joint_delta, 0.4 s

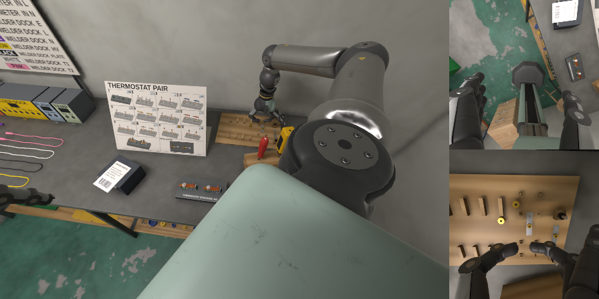R joints 89 90 -107 79 -74 2 -135, 353 -676 66, -2 -2 -100, -82 -57 3, 16, tips 0 -18 129, 23 103 129, 0 16 130, -23 103 129. L joints 146 28 -111 121 -71 46 -89, 398 102 402, 0 0 -100, 0 -100 0, 126, tips 0 76 145, 23 -74 147, 0 -74 147, -23 -74 147. Torso joints 775. Base. Head -52 52. Camera 100 -62 675, 38 -48 -79, -79 -62 0

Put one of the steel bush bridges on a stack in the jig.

R449474471439575531520499t500500500i500499500m500500500r500500500 L500501500501500500500500 B500500500
